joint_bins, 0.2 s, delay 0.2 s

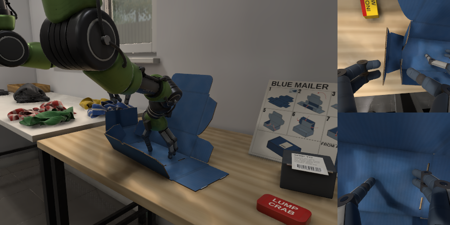R joints -17 3 72 41 -63 78, 483 -40 21, 24 0 -97, 15 -99 3, 80, tips 0 -49 145, 12 47 147, -12 48 147. L joints 6 -1 101 43 -97 85, 476 176 164, 14 -5 -99, -6 -100 4, 50, tips 0 34 131, 12 -33 132, -12 -33 132. Torso joints 774. Base. Camera -72 -618 330, 70 68 -21, 70 -72 1

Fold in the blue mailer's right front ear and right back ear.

128 124 141 125 121 135 128 128 128 128 128 128 128 128 128 128 125 126 134 128 128 132 97 128 126 127 128 130 128 128 128 128 128 128 128 128
